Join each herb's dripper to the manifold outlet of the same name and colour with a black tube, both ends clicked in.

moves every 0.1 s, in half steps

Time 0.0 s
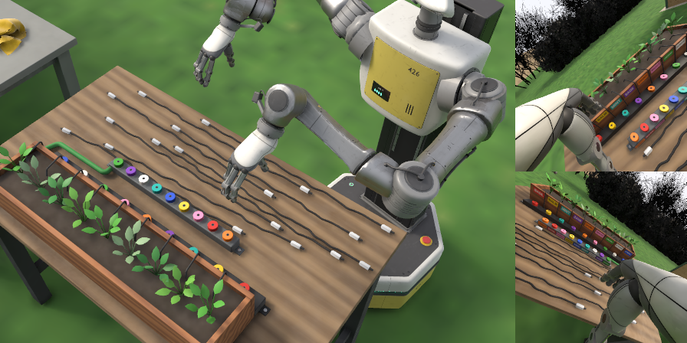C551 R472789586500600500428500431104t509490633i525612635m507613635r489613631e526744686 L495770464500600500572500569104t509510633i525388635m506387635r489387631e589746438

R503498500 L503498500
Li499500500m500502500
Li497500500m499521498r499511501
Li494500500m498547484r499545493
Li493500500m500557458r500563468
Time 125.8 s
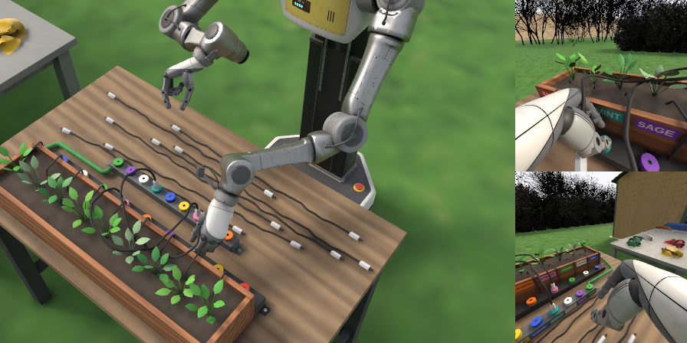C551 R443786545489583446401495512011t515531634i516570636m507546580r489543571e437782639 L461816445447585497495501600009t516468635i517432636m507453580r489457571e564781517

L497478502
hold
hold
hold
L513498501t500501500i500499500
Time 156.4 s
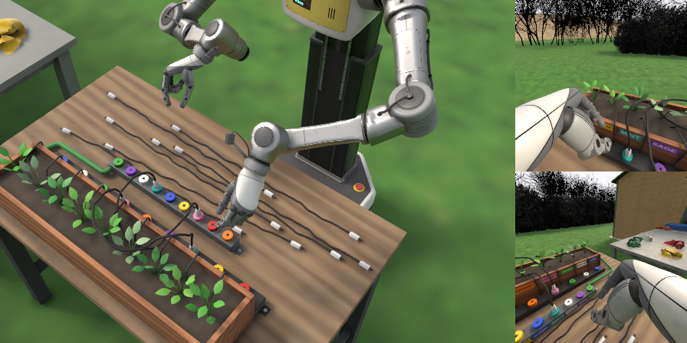C551 R443783545489583446401495512011t515531634i516570636m507546580r489543571e437780639 L480787447447584497496501600012t515469634i517429636m507453580r489456571e593724481

L501498502
hold
hold
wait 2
L501500502
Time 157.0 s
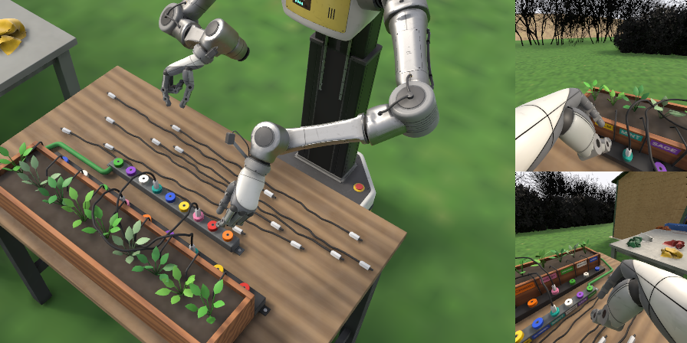C551 R443783545489583446401495512011t515531634i516570636m507546580r489543571e437780639 L480787447447585497496500600012t515469634i517429636m507453580r489456571e593724481

hold
hold
hold
R501494502 L501494502
R501482502e499480498 L501482502e496484501
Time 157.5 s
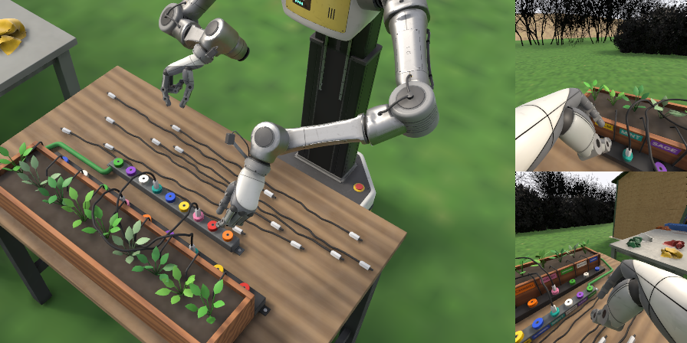C551 R443782545489583446401495512011t515531634i516570636m507546580r489543571e437780639 L480786446447585498496500600012t515469634i517429636m507453580r489456571e593724481

R501464502e500462500 L501464502e496466501
R502450503e500452500 L502448503e496454501
R502444503e499452496 L502444503e497452500
R501444502e498452494 L501444502e496452501
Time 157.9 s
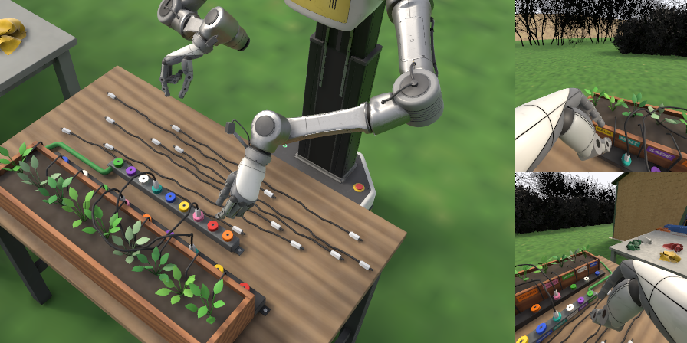C551 R443772545489583446401495512011t515531634i516570636m507546580r489543571e437771639 L481776446447585497496500600012t515469634i517429636m507453580r489456571e593715481

R501448502e498452497 L500448503e496454501
R500460503e500456503 L500458503e496460501
R500474503e500464507 L501472502e494470502
hold
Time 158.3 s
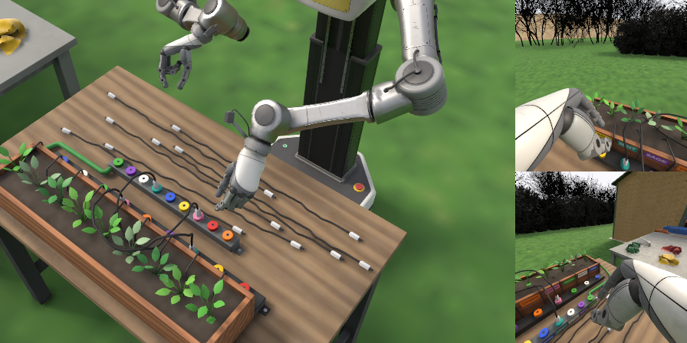C551 R443765545489583446401495512011t515531634i516570636m507546580r489543571e437762639 L480769446447585497496500600012t515469634i517429636m507453580r489456571e593706481

hold
hold
hold
hold
